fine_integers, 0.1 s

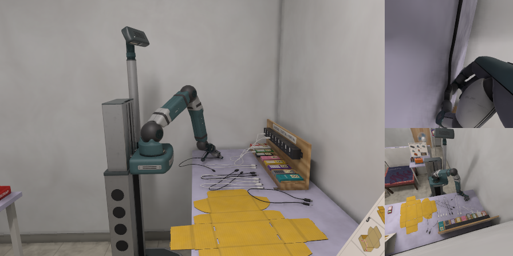R 463 461 3, 80 12 -58, -14 99 0, 5, tips 17 33 106, 18 61 108, 6 45 63. Base. Camera 285 -1303 580, -2 98 -20, 100 1 -3
46259,46126,288,-1571,21870,854,502,1695,3296,10605,1804,6074,10769,622,4522,6262,0,0,0

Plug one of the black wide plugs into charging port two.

46319,46082,83,-1593,21870,820,775,1748,3099,10606,1835,6248,10769,626,4470,6184,0,0,1
